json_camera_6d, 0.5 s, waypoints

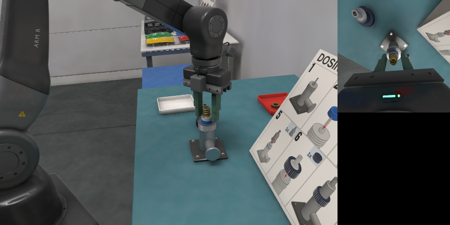R 98 4 750, 7 89 45, 74 26 -62, 40. Camera 461, -7 -89 -45
{"arm": {"position": [0.098, 0.004, 0.750], "rotation": [0.668, -0.378, 0.641, 0.741, 0.257, -0.621], "gripper": 0.040}}

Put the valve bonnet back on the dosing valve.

{"arm": {"position": [0.096, -0.021, 0.739], "rotation": [0.668, -0.379, 0.640, 0.741, 0.257, -0.621], "gripper": 0.040}}
